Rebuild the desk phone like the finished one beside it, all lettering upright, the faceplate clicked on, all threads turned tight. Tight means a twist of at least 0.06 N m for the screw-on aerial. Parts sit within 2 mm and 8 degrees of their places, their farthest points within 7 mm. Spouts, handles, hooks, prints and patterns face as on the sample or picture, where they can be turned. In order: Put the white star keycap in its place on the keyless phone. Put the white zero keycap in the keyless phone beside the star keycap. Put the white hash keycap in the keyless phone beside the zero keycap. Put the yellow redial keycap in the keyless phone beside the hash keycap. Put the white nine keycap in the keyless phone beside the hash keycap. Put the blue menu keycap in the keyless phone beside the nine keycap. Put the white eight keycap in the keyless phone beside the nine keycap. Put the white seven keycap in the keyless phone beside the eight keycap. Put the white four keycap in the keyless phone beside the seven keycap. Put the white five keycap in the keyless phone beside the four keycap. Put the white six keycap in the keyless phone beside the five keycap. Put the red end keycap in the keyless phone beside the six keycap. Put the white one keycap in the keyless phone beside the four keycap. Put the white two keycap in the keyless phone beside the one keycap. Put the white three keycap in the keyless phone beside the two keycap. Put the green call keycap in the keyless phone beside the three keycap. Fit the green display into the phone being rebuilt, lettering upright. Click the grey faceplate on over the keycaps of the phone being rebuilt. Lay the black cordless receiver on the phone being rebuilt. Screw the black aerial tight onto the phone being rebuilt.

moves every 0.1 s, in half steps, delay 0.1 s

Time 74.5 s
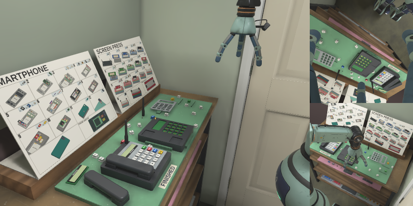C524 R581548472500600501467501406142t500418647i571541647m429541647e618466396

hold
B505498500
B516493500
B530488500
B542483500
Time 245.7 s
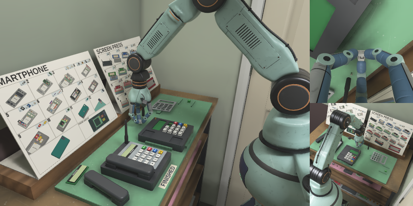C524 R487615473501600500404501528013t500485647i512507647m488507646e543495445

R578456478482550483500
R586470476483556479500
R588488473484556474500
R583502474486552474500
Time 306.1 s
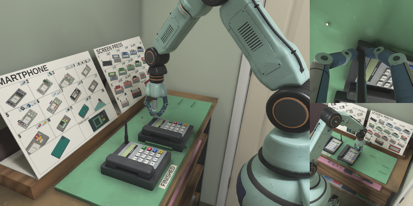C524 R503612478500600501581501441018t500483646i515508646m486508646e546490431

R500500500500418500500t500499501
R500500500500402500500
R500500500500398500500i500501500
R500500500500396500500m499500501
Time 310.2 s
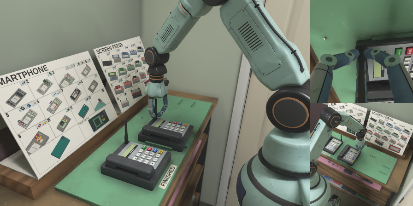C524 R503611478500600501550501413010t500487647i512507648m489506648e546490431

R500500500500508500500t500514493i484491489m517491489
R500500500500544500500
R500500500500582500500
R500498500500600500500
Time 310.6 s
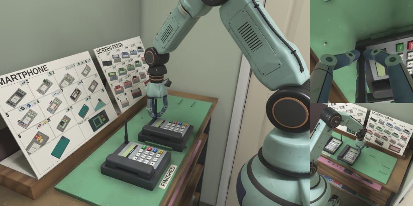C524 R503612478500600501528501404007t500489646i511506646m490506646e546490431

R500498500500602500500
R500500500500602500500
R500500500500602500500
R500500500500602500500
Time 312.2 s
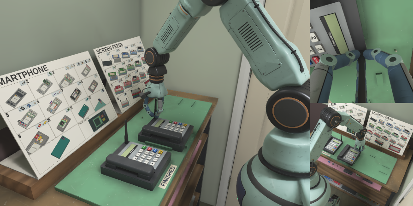C524 R503612478500600501469499595007t500489646i511506646m490506646e546490431

R500500500500604500500
R500500500500602500500
R499500502500602500500
R500500500500602500500
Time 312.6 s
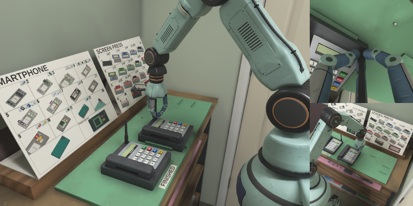C524 R503612478500600501546499589007t500489646i511506646m490505646e546490431

R500500500502602501500
R500500500502602501500
R500500500500602500500
R500500500500602500500
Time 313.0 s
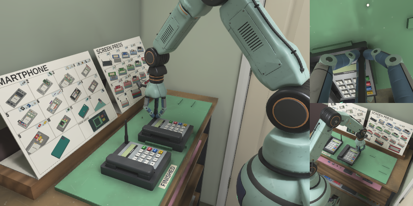C524 R503612478500600501595500531007t500489646i511506646m490505646e546490431

R500500500500602500500
R502500501500604500500
R502500501500596500500
R500500500500558500500
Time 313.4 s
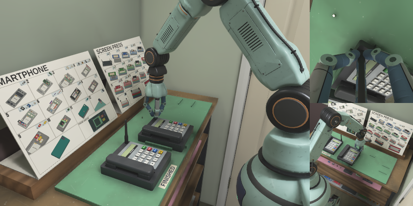C524 R503612478500600501589501455007t500489646i510506646m490505646e546490431

R500500500500520500500
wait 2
Rt500509496i488494494m512493493
Rt500503499i496498498m504497498
Rt500499500i501500500m499500500
Rt500497500i503501500m497502500
Rt500495500i504502500m496502500
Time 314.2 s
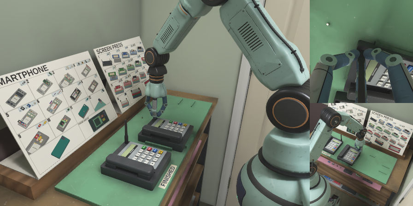C524 R503612478500600501581501441010t500488647i511507647m489506647e546490431

Rt500494500i505503500m495503500
Rt500496500i503502500
Rm498502500
R500500500500492500500
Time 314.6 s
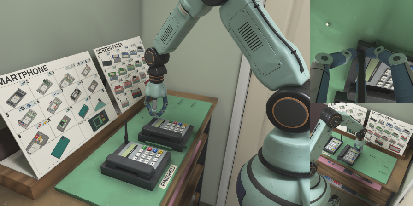C524 R503612478500600501581501441021t500482647i516509646m484508647e546490431

R500500500500456500500
R500500500500418500500
R500500500500402500500
R500500500500398500500
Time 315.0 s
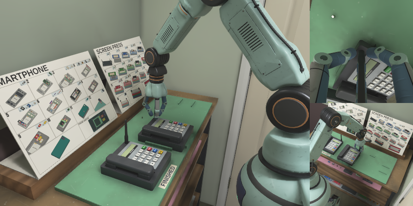C524 R503612478500600501595501470021t500481647i516509646m484509647e546490431

R500500500500398500500
R500498500500398500500
R500498500500398500500
R500500500500398500500
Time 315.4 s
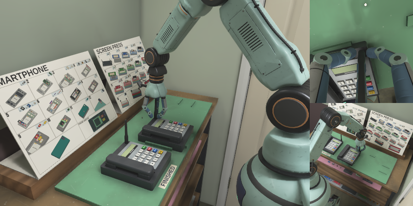C524 R503612478500600501589500545021t500481647i516509646m484509647e546490431

R500500500500398500500
R500500500500396500500
R500500500500396500500
R500500500500398500500
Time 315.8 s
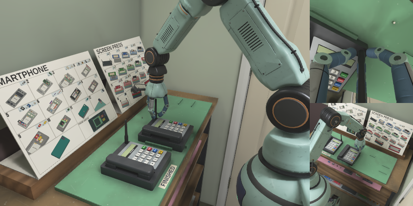C524 R503612478500600501531499595021t500481647i516509646m484509647e546490431

R500500500500398500500
R500500500500398500500
R500500500500398500500
R500500500500398500500
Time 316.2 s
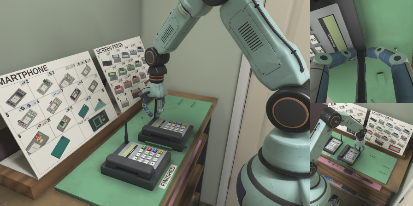C524 R503612478499600501455499589021t500481647i516509646m484509647e546490431

R500500500500398500500
R500500500501398498500
R500500500501398498500
R500500500500396500500
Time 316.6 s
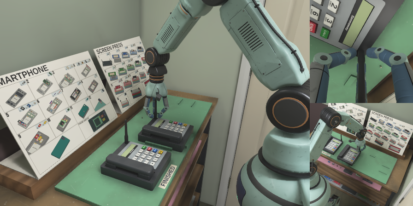C524 R503612478500600501405499532021t500481647i516509646m484509647e546490431

R500500500500396500500
R500500500500398500500
R500500500500398500500
R500500500500396500500
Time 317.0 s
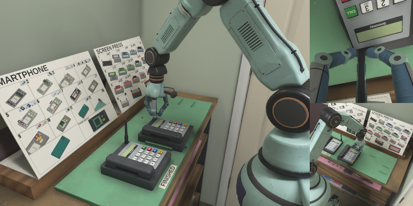C524 R503612478499600501410500456021t500481647i516509646m484509647e546490431

R500498500500396500500
R500498500500398500500
R500500500501398498500
R500500500501398498500
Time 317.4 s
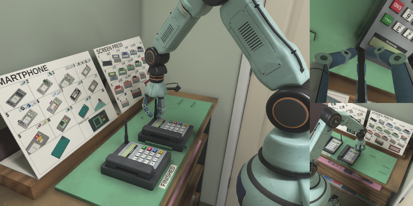C524 R503611478499600501468500405021t500481647i516509646m484509647e546490431

R500500500500398500500
R500500500500404500500
R500500500500440500500
hold
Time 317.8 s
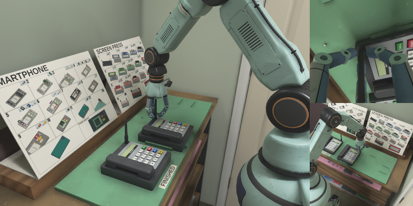C524 R503611478500600501541501409021t500481647i516509646m484509647e546490431

hold
R500500500500500500500
hold
Rt500505500i496498500m504497500
hold
Rt500505500i496498500m505497500
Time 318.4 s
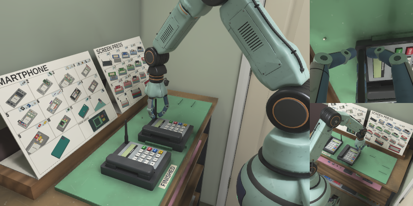C524 R503611478500600501550501413020t500482647i516509646m484509647e546490431

Rt500505500i496498500m505497500
Rt500503500i496498500m505498500
Rt500500499i496497500m501500500
Rt500505497i495497497m506497496
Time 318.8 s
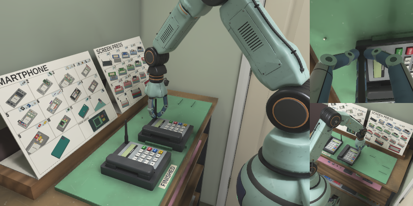C524 R503611478500600501549501413010t500487647i512507647m489506648e546490431

Rt500511495i489493493m513493492
Rt500515493i484491489m517490489
Rt500512495i488493492m514492492
R500500500500506500500t500511495
R500500500500542500500
R500500500500582500500i487493492
